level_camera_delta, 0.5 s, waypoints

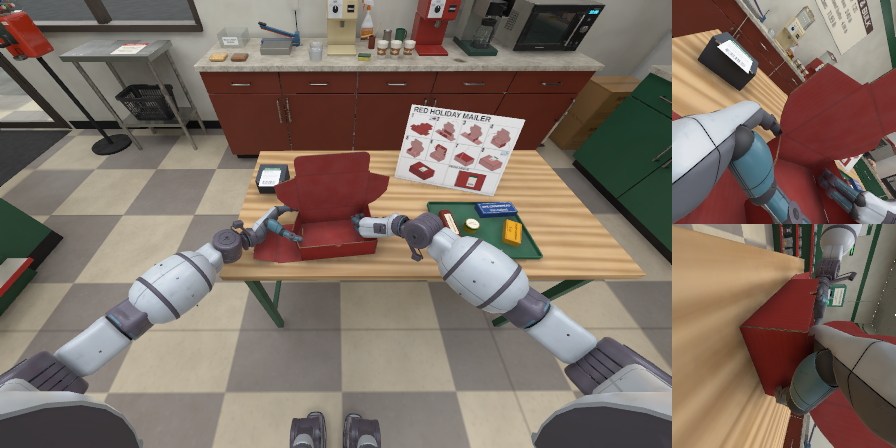R 114 669 541, -6 58 81, -100 3 -9, 17, tips 22 40 151, 30 82 153, 5 74 154. L -122 650 521, 98 19 6, 8 -14 -99, 119, tips 24 32 141, 30 -107 156, 5 -148 142. Base. Head 0 52. Camera 716, 0 79 62, 100 0 0

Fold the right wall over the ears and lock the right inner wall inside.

R501502502499501500483t504529489i500480494m501485494 L502507499505501500500t481497500i500507500m500501501 B500500500
